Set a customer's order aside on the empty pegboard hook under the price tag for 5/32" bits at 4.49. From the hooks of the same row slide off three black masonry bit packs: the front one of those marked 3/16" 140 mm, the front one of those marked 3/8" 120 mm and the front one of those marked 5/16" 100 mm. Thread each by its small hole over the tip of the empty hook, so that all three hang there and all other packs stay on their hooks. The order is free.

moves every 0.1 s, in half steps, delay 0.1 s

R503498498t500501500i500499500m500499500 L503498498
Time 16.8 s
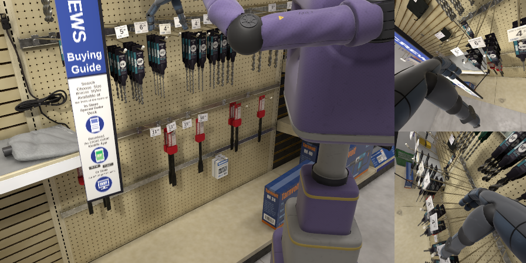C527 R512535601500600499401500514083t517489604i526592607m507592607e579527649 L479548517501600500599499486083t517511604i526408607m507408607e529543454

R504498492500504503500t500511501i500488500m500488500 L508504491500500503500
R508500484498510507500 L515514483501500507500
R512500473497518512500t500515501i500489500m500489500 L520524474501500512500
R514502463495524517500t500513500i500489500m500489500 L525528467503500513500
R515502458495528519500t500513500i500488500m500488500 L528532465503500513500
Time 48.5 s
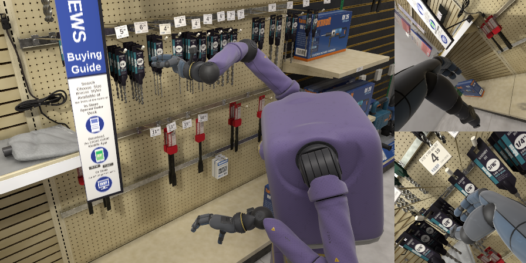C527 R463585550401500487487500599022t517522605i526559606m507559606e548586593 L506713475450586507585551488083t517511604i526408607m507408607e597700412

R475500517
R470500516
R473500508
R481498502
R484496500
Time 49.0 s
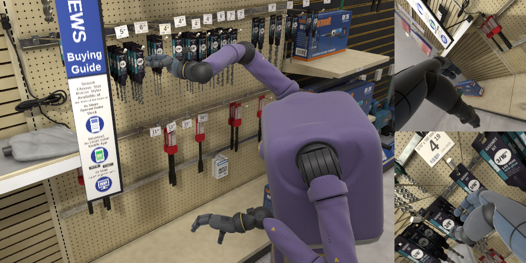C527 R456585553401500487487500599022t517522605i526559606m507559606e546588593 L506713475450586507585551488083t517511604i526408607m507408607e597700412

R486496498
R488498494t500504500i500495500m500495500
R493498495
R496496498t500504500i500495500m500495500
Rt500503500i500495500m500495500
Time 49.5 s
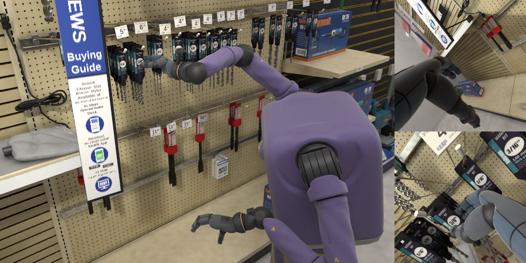C527 R452585552401500487487500599014t517525605i526554606m507554606e544590590 L506713475450586507585551488083t517511604i526408607m507408607e597700412

Rt500503500i500495500m500495500
Ri500495500m500495500
R504498502t500498500i500495500m500495500
Ri500495500m500495500
Rt500503500i500498499m500499500
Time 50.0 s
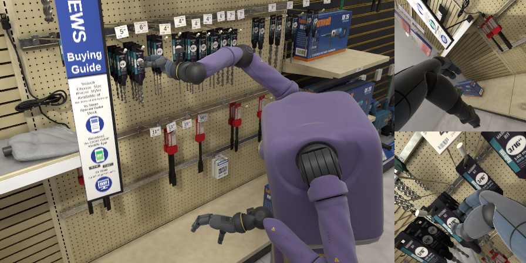C527 R452585551401500487487500599005t517527605i526547607m507547607e544590590 L506713475450586507585551488083t517511604i526408607m507408607e597700412

Rt501514497i500493496m500497498
Rt502524491i500487492m500493496
Rt503526488i500483489m500491495
hold
R504496502499500498500i500483490m500491496
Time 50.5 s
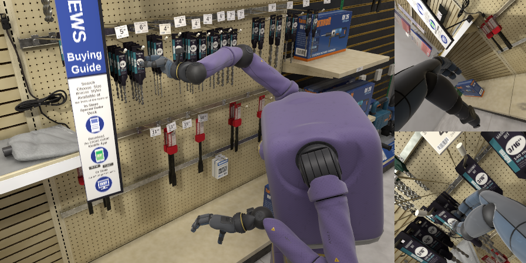C527 R452585551401500487487500599000t517532604i526545605m507545605e544590590 L506713475450586507585551488083t517511604i526408607m507408607e597700412

R509494498495494494500
R513492494490490487500
R517492492483486485500m500491495
R517492489478484485500
R517490486475482484500e506494518
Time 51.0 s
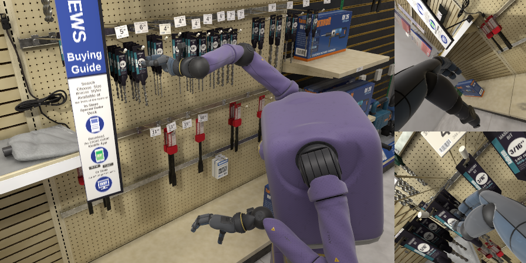C527 R454584549403508479480511597000t517532604i526545606m507545606e546589594 L506713475450586507585551488083t517511604i526408607m507408607e597700412

R517490486472484484500
R517490486472484484500
R516492488472484484500
R516492488472486487500
R516490488470488488500
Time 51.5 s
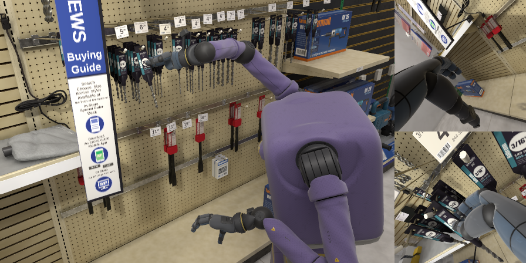C527 R458583545409514461469538587000t517532604i526545606m507545606e547588598 L506713475450586507585551488083t517511604i526408607m507408607e597700412

R516490488469488486500
R514490489469488486500
R511490491469490486500
R509490493472490487500
R506492495482494494500
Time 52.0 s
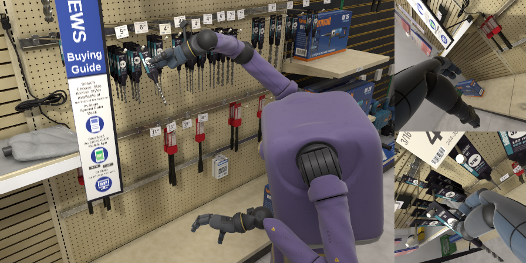C527 R461581541415513448468565569000t517532604i526545606m507545606e546590601 L506713475450586507585551488083t517511604i526408607m507408607e597700412

R504494499493498498500
hold
hold
R503498500500502500500
R504498499502504499500
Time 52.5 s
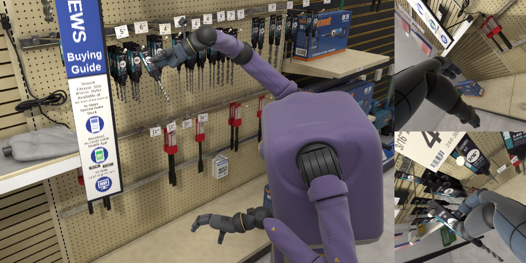C527 R461580541417512446468569565000t517532604i526545606m507545606e545590601 L506713475450586507585551488083t517511604i526408607m507408607e597700412

R504496499
R504494499500502500500
R503494500
R504494499
R506492498
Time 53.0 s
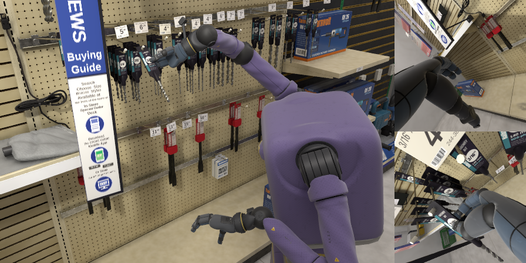C527 R462580540415513448470569566000t517532604i526545606m507545606e546590599 L506713475450586507585551488083t517511604i526408607m507408607e597700412

R506492498
hold
hold
hold
R506492498
R509490495
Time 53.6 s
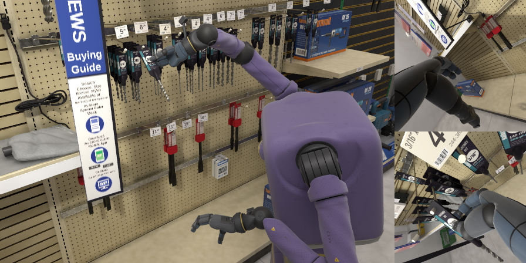C527 R462579539416513448470569566000t517532604i526545606m507545606e546589598 L506713475450586507585551488083t517511604i526408607m507408607e597700412

R509488493
R508486494
R511486494
R513486494
R523486494
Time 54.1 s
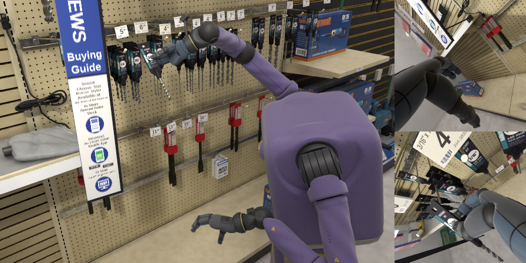C527 R464576537416513448470569566000t517532604i526545606m507545606e547588596 L506713475450586507585551488083t517511604i526408607m507408607e597700412

R537486499
R553486522
R563486550
R572486568499500498500
R577486574
